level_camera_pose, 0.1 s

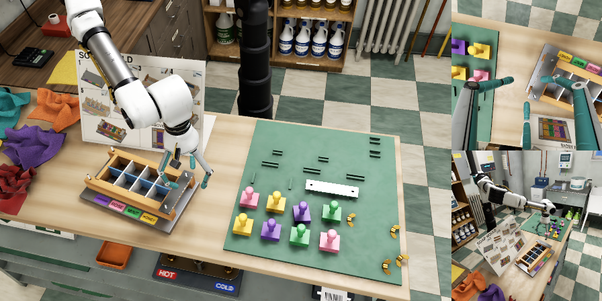R -145 801 579, 1 100 1, -83 0 55, 70, tips 0 -40 200, 37 21 200, -36 21 200. Base. Camera 914, -5 76 64, 100 6 0
R464700395501600501417500555070t500500500i500500500m500500500 B500500500

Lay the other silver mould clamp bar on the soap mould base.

R483699396500600500432500574070
